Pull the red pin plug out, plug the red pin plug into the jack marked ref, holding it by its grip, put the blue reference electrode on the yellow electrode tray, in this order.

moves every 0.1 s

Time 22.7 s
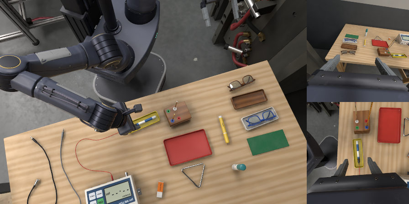C574 R484726293533593515542500409060e394664315 L570698386529547417406497466110e504626477

hold
hold
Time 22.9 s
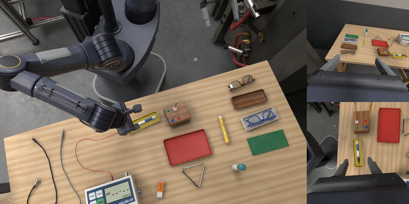C574 R484726292533593515542500409060e393664316 L570698386529547417406497466110e504626477

R500499501
hold
hold
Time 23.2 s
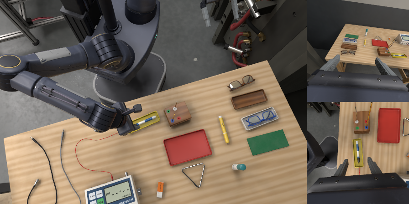C574 R484726292533593515542500409060e394664316 L570698386529547417406497466110e504626477

hold
hold
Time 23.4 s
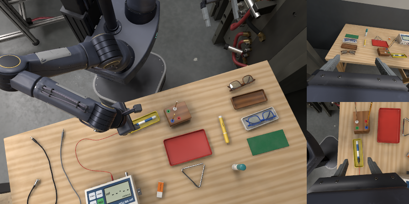C574 R484726292533593515542500409060e394664316 L570698386529547417406497466110e504626477

hold
hold
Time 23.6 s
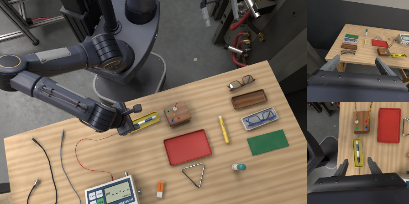C574 R484726292533593515542500409060e394664316 L570698386529547417406497466110e504626477

hold
hold
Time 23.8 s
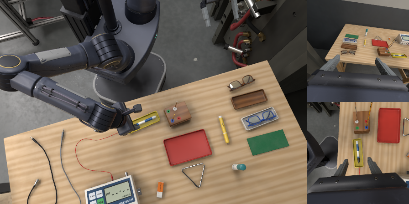C574 R484726292533593515542500409060e394664316 L570698386529547417406497466110e504626477

done
